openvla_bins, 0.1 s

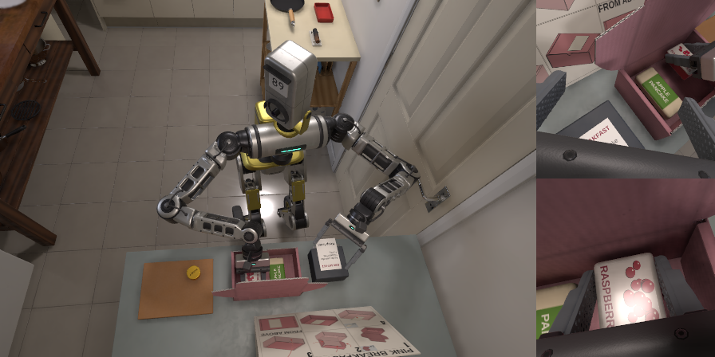R -50 376 1063, 2 96 27, -99 4 -9, 55. L 201 235 976, -55 81 19, -76 -58 28, 110. Base. Camera 2018, 6 -50 -86

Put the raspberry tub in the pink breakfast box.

127 132 134 128 128 128 106 128 128 128 128 128 128 255 128 128 128
